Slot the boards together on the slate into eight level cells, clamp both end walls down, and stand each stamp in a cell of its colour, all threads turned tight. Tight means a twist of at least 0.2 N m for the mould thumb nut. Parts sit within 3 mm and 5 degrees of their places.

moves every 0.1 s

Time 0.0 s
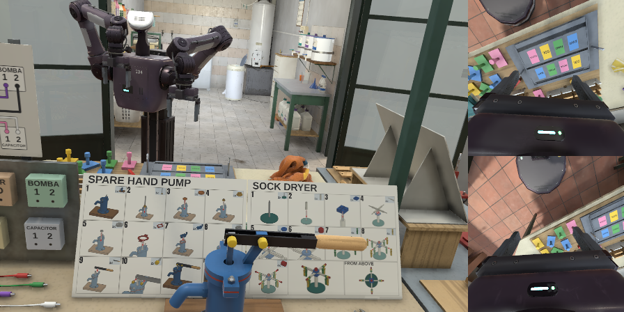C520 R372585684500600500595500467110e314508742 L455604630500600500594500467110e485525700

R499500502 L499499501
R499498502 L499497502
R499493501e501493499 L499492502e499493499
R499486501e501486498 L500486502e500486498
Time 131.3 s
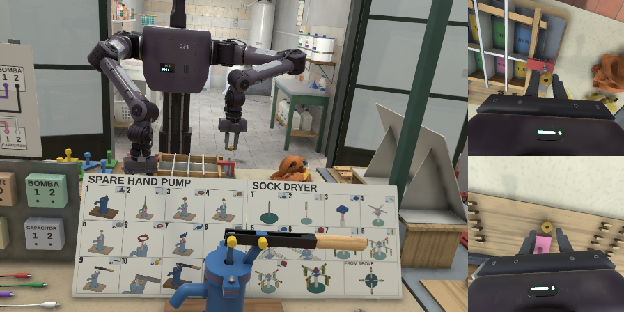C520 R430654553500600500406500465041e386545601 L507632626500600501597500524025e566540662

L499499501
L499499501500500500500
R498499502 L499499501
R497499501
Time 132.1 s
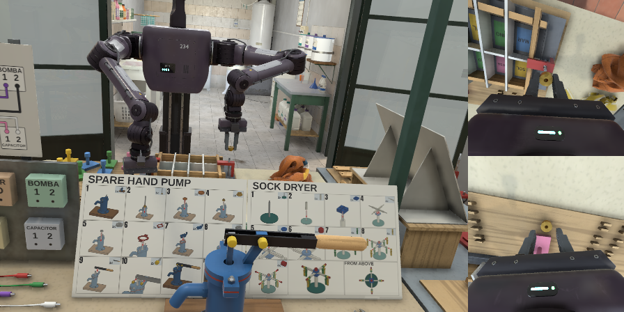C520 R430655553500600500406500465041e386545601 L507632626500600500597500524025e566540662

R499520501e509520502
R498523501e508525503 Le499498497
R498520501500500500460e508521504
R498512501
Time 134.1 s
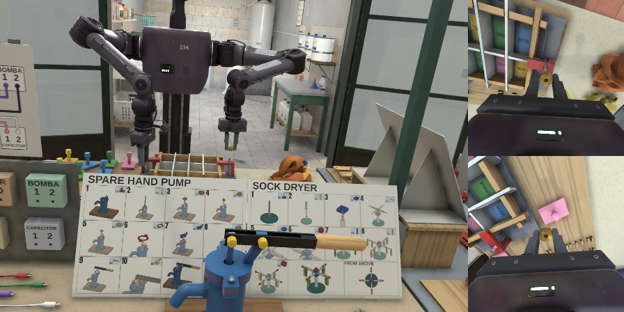C520 R427636581500600499488499401026e370525603 L507632626500600500597500524025e566540662

R492490541501453500500e491485505
R492490541501453500500e488490505
R493490541500453500500e493489505
R493490541500453500500e498486505
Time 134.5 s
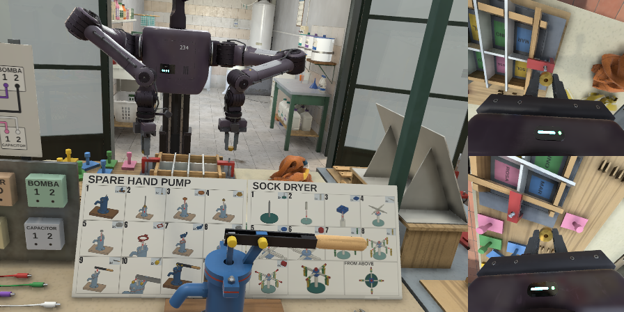C520 R424632599500600499557499418026e366518606 L507632626500600500597500524025e566540662

R493491541501453500500e500484505
R493492539501453500500e503484506
R493494536500456500500
R495501528500468500500
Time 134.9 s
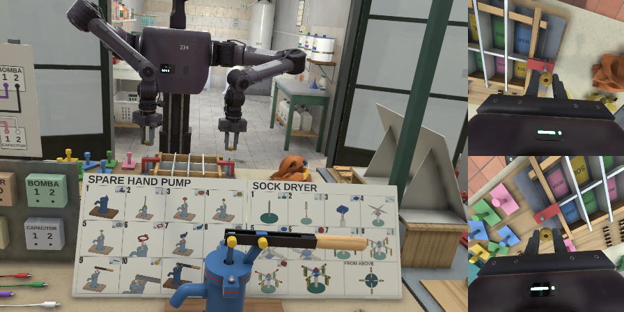C520 R423629615500600499596500472026e367511608 L507632626500600500597500524025e566540662

R496508518500482500500
R498507510501492500500
hold
hold
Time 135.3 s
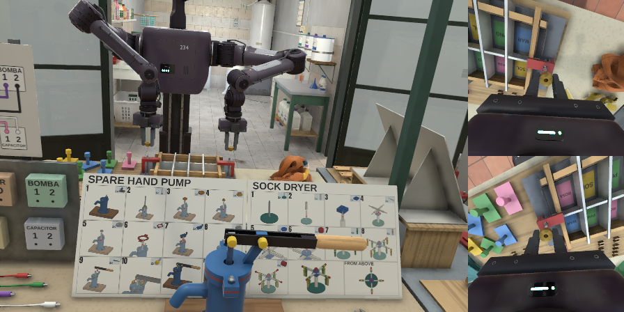C520 R422632618500600500599500483026e369512608 L507632626500600500597500524025e566540662

hold
R498505500500487500500 L498504502500496500500
R498510499500477499500 L498509501500492500500
R499512499500484499500 L499512500500494500500
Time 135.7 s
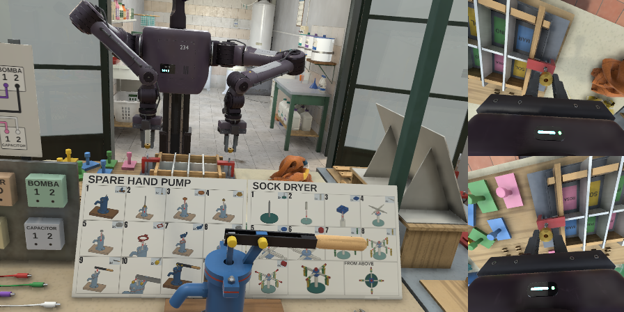C520 R422635618501600500600499504026e370512607 L507635626500600500595500531025e566541661

R499512500 L499512501
R499511501 L499510501
R499508501 L499507502
R498505501 L498505501
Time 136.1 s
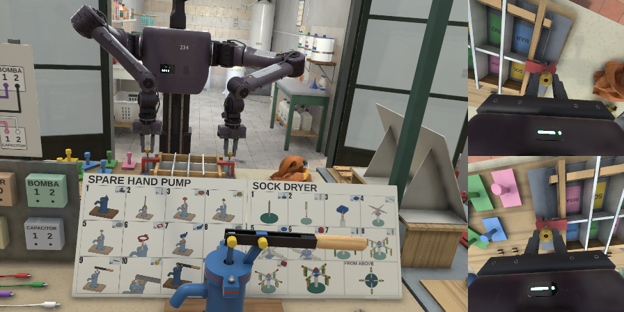C520 R422639618500600500600499505026e371516605 L507639626500600500595500531025e566542660

R498503501 L498504501
R499504501 L499503501
R499505501 L499503501
L499502501
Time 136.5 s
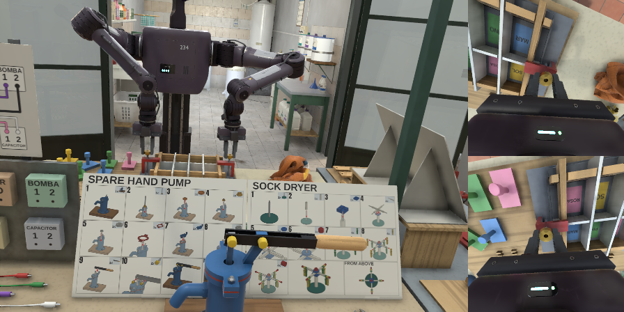C520 R422641618501600500600499505026e372517605 L507641626500600500595500531025e565543659

R499500501
hold
R499499501500499500500 L499499501
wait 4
L498499501
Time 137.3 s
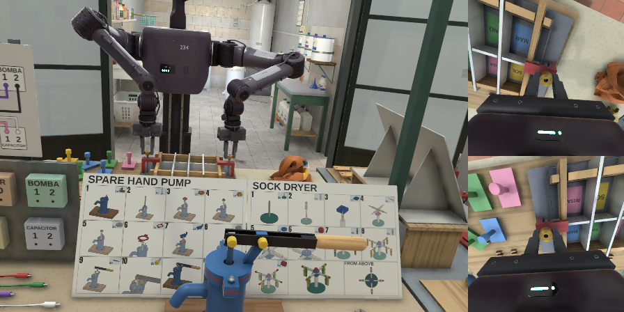C520 R422641618500600500600500506026e372518605 L507641626500600500595500531025e565543659

L497498501
hold
hold
R499504501 L498503501
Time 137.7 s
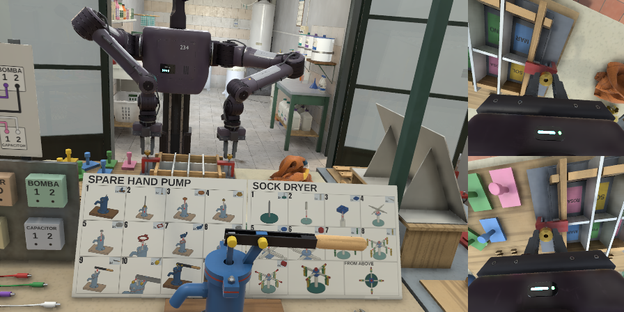C520 R422641618500600500600500506026e372518605 L506641626500600500595500531025e565543659

R499508501 L498507501
R499507501 L498508501
R498505501500502500500 L498505501500502500500
R498503501500513500500 L498502501500514501500
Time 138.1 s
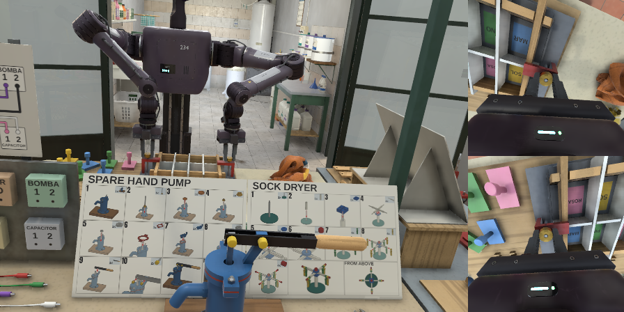C520 R422644618500600500600500505026e373520604 L507644626500600500595500530025e565544658

R498501501500526500500 L497501501500528501500e500497498
R499502501500539500500e486517497 L498501501500542500500
R499502501500549500500e474533497 L498501501500552500500
R499502501500554500500e475535499 L498501501500556501500
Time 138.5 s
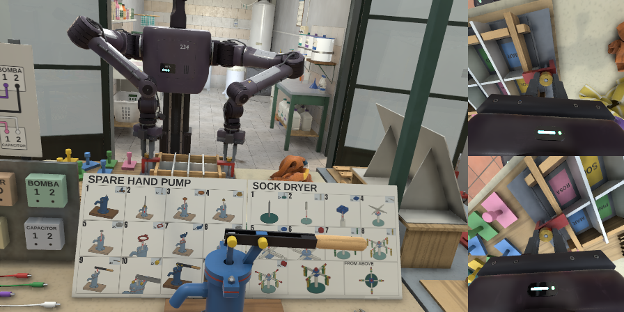C520 R422644618500600500587500452026e366528603 L507644626500600500596500472025e565543657

R499502501500555500500 L498501501500558501500
R499502500500555500500 L498501501500558500500e498497495
R499502500500555500500 L498501501500558500500
R498502500500554500500 L498501501500558501500
